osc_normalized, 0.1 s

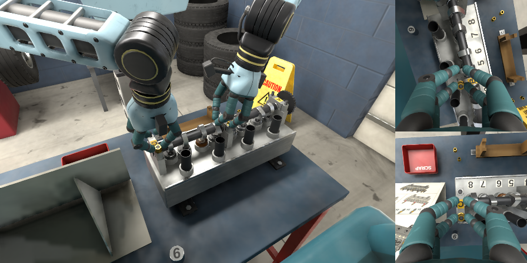R 461 -116 193, -29 1 -96, 2 100 0, 6, tips 19 -11 131, 19 11 131, -19 14 132, -19 -13 131. L 472 51 192, -7 -28 -96, -97 25 0, 4, tips 19 10 130, 19 -10 130, -19 -13 131, -19 12 131. Base. Camera 800 -191 509, -66 35 -66, 47 89 0

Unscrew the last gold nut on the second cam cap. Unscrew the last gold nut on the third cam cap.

[0.001, -0.001, -0.003, 0.000, 0.000, 0.009, 1.00, 0.000, 0.031, -0.013, 0.000, -0.047, -0.023, 0.000, -0.047, -0.022, 0.000, 0.046, -0.021, 0.000, 0.000, 0.000, 0.000, 0.000, 0.010, 0.96, 0.000, 0.019, 0.018, 0.000, -0.034, 0.020, 0.000, -0.031, 0.020, 0.000, 0.030, 0.016, 0.000, 0.000, 0.000]
